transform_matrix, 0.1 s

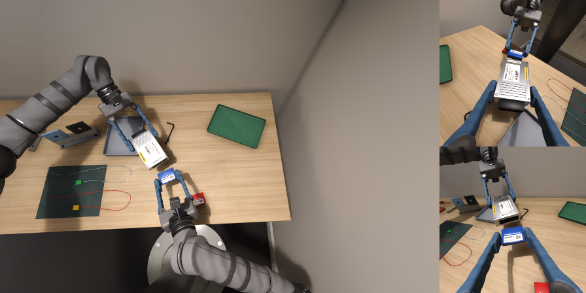R 400 19 901, 76 49 -43, 54 -84 0, 53. L 522 132 916, -56 -52 -65, -67 74 -1, 74. Camera 294 -156 1550, 35 3 -94, 12 -99 1
right matrix: 0.360 0.540 0.761 0.400 0.231 -0.842 0.488 0.019 0.904 0.000 -0.428 0.901; gripper: 0.053
left matrix: -0.482 -0.674 -0.559 0.522 -0.429 0.738 -0.520 0.132 0.764 -0.011 -0.645 0.916; gripper: 0.074

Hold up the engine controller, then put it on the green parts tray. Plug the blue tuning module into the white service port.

right matrix: 0.355 0.603 0.714 0.403 0.268 -0.797 0.541 0.044 0.896 0.000 -0.445 0.908; gripper: 0.040
left matrix: -0.516 -0.615 -0.597 0.524 -0.397 0.788 -0.470 0.144 0.759 -0.005 -0.651 0.920; gripper: 0.060
